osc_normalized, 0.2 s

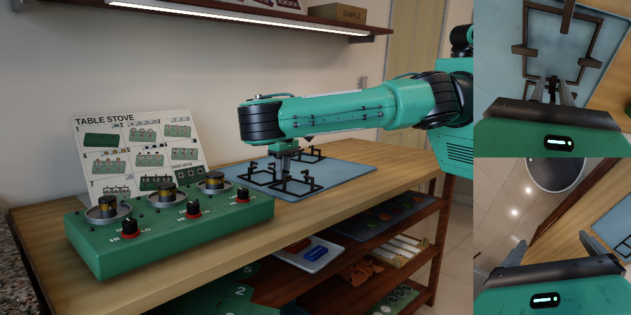R 342 -198 295, 0 0 -100, 28 96 0, 110. L 467 414 38, 0 0 -100, -40 92 0, 28. Base. Camera -522 961 381, 91 -35 -24, -36 -93 0

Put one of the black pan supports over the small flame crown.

[0.000, 0.000, 0.000, 0.000, 0.000, 0.000, -1.00, 0.001, -0.004, -0.015, 0.000, 0.000, 0.000, 0.49, 0.000, 0.000, 0.000]
